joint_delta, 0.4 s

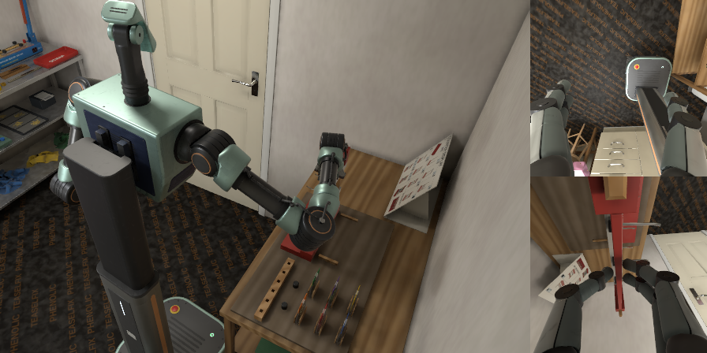R joints 2 65 115 63 -76 -73, 504 -411 373, 43 10 -90, -11 99 5, 12, tips 0 -16 145, 12 13 147, -12 13 147. L joints -32 4 135 1 -103 89, 243 255 185, 0 4 -100, -5 -100 -4, 126, tips 0 75 145, 12 -74 147, -12 -74 147. Torso joints 916. Base. Camera -573 -780 1329, 65 38 -66, 55 -84 5

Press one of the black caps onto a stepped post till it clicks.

R514521506522493510521t500488500i500514500m500514500 B500500500
